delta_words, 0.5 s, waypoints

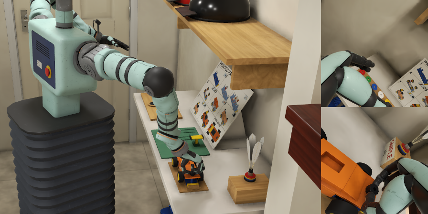R 148 895 1348, 0 100 1, 100 0 1, 7, tips 15 25 90, 15 52 92, 6 37 55. L -169 641 2087, 80 26 -54, -45 -34 -83, 81, tips 13 10 103, 18 -89 104, 3 -89 105. Base. Camera 1747, 1 42 91, 100 -3 0

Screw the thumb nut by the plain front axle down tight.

R up 1 cw 8 close 7t501506498i501494497m500501498 L right 0 B500500500
